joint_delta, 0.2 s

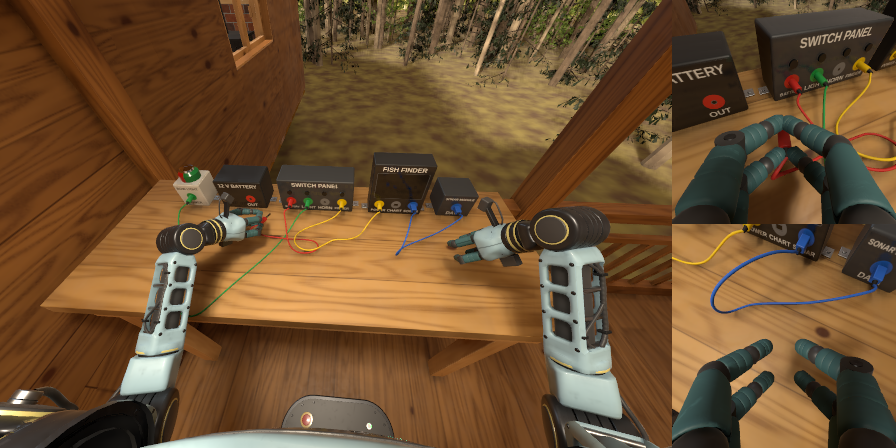R joints 10 26 8 122 42 -103 76, 481 -278 114, 44 24 -86, 47 -88 0, 20, tips 19 -18 131, 19 18 131, -19 18 131, -19 -18 131. L joints 1 16 11 111 43 -62 62, 565 274 83, 79 -33 -52, -39 -92 1, 0, tips 19 4 130, 19 -5 132, -19 -6 130, -19 11 132. Torso joints 707. Base. Camera 131 6 566, 67 5 -74, 8 -100 0

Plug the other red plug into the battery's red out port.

R500500500500500500500501i500500500m500501500r500500500 L488460533477437593522500t500476484i500537470m500534474r500462472
